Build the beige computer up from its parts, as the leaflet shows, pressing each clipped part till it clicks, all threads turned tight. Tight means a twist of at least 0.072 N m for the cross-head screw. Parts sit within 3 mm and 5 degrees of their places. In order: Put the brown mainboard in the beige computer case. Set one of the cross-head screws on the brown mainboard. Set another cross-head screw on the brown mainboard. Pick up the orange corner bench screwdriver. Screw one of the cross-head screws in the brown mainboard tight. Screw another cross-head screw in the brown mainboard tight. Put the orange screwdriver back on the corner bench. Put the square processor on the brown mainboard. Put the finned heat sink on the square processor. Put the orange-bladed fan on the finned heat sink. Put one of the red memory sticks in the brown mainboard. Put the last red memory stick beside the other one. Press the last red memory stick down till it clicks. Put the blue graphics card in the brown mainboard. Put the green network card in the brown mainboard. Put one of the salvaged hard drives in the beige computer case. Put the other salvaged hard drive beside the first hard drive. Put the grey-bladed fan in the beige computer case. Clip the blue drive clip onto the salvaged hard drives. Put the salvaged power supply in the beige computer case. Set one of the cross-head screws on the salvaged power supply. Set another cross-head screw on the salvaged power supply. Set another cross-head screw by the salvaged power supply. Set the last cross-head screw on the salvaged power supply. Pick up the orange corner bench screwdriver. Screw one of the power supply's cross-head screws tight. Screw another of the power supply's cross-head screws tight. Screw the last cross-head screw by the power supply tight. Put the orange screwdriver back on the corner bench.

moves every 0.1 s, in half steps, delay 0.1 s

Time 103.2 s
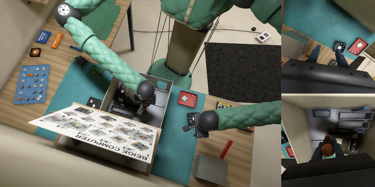C569 R505743326500600500400500507032e417658412 L571737289500600500500500600050e688637308

R498500506501460498500
R498494506501466498500
R497484508501480498500
R490472518501468498500
R480468530500444500500
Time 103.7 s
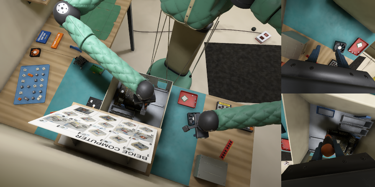C569 R505741327501600500401501483032e416655412 L571737289500600500500500600050e688637308

R470476545500418500500e477472523
R464486553500400500500e473470530
R463492555498396499500e473474533
R464494553498396499500e471474536
R462492552499394502500e475474534
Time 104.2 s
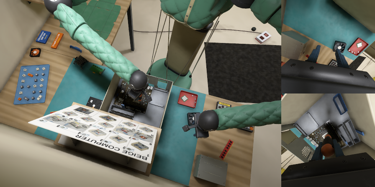C569 R496737338501600500444501417032e408647421 L571736289500600500500500600050e688637308

R464492553499392502500e476478535
R463492555500392500500e474472538
R462494556500392500500e475476541 Le490502493
R460492555500392500500e478476540
R462492556500392500500e480476540
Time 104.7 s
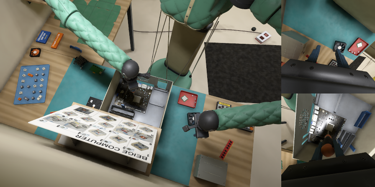C569 R487736352500600500538500407032e401639433 L571736289500600500500500600050e689638309

R464494553500394500500e479476541 Le487502491
R464492553498396499500e479472541
R463494555500394500500
R464488553499394502500
R463494555499392502500e485478543
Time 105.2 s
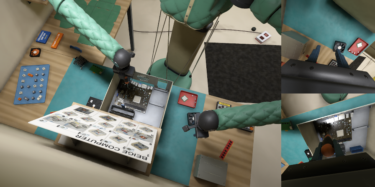C569 R477735365500600500598500479032e394631446 L571736289500600500500500600050e688637309

R465496551500398500500e487478540
R471506543500416500500e491488530
R480514530500444500500e494498515 Le487498491
R488516518500466500500
R493508510500480500500
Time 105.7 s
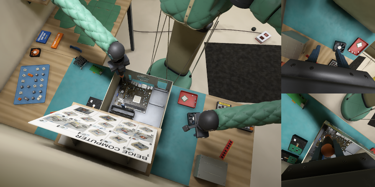C569 R470736376500600499587500549032e390627457 L571736289500600500500500600050e689638309

hold
R499498504
hold
hold
R501506503
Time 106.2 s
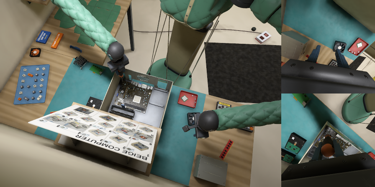C569 R469738376500600500584500554032e390627458 L571737289500600500500500600050e688637309

R501516503502500501500
R501518503
R501510503
R499506504
R499506504500508500500
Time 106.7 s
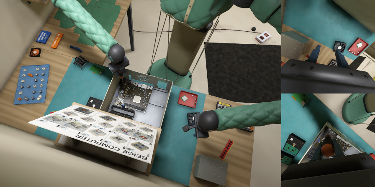C569 R469741376500600500584500554032e391629457 L571737289500600500500500600050e688637309

R499504504500546500500
R498504503500588500500e497526501
R497504505500610500500
R497504505501616498500
R497502505501618498500e499536509
